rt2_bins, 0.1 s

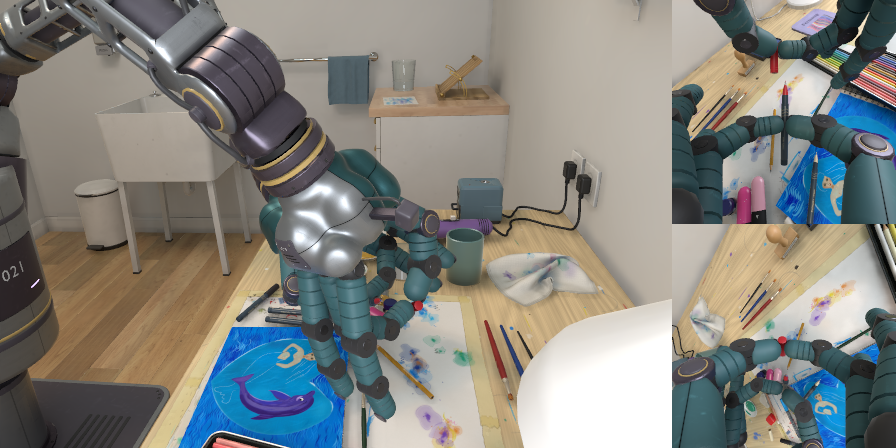R 983 -303 165, 50 23 -84, -51 -70 -50, 3, tips 0 -19 208, 37 125 232, 0 13 211, -37 124 232. L 920 -230 126, 58 -63 -52, -79 -59 -16, 1, tips 0 17 208, 37 -123 232, 0 -13 211, -37 -123 232. Camera 971 -868 514, -13 91 -38, 99 12 -4

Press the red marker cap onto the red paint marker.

0 127 128 128 128 128 128 255 128 128 128 128 128 128 128 128 128 128 128 128 129 128 128 128 127 128 255 128 128 128 128 128 128 128 128 128 128 128 128
